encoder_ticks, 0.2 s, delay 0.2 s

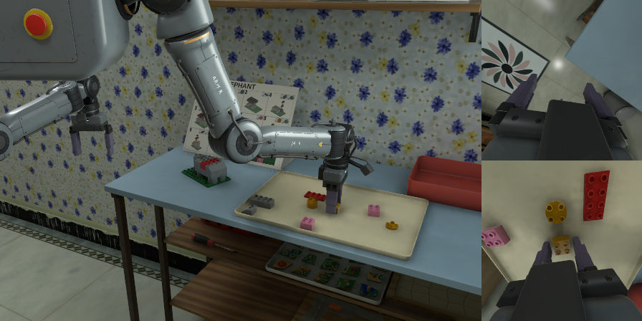R joints 7 15 52 68 -29 -83 -94, 331 -611 24, 0 0 -100, 94 -34 0, 44. L joints 5 -2 -17 97 0 -103 16, 446 126 131, 0 0 -100, 0 -100 0, 94. Torso joints 560. Base. Camera -807 -444 626, 92 8 -38, 8 -100 -1
2124,2214,2635,2820,1714,1109,980,44,2110,2031,1858,3155,2053,877,2233,94,560,0,0,2048

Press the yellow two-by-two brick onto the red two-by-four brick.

2123,2214,2635,2820,1714,1109,981,6,2110,2031,1858,3155,2053,877,2233,94,560,0,0,2048
